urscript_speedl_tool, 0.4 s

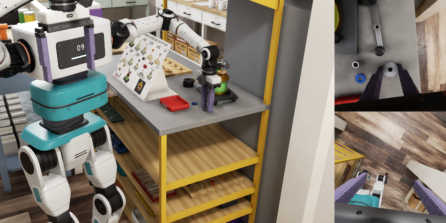R -263 337 976, 0 100 0, -67 0 -75, 128. L 186 714 1565, 0 100 0, 46 0 -89, 39. Base. Camera 727, 0 43 91, 100 -1 0

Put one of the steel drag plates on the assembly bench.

speedl(in_tool([0.000, 0.000, 0.000, 0.00, 0.00, 0.00]), a=5) # right
rq_move(0) # right
speedl(in_tool([0.000, 0.000, 0.002, 0.00, 0.00, 0.00]), a=5) # left
rq_move(140) # left
set_base([0.000, 0.000, 0.000])
